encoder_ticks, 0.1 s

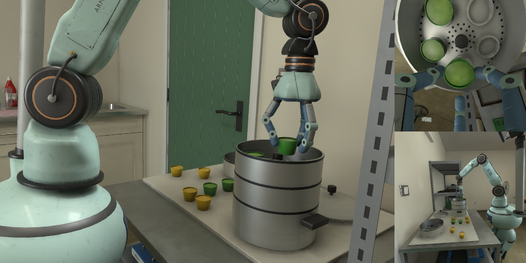R joints 30 16 104 4 55 15, 401 -228 250, 0 1 -100, 68 -73 -1, 54, tips 0 -34 147, 26 16 148, -36 20 147. Torso joints 306. Base. Camera -121 -662 394, 53 83 -19, 85 -53 3
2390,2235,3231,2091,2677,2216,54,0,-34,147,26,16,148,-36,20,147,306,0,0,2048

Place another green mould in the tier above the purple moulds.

2408,2258,3224,2086,2658,2173,40,0,-31,147,24,13,147,-35,20,146,306,0,0,2048
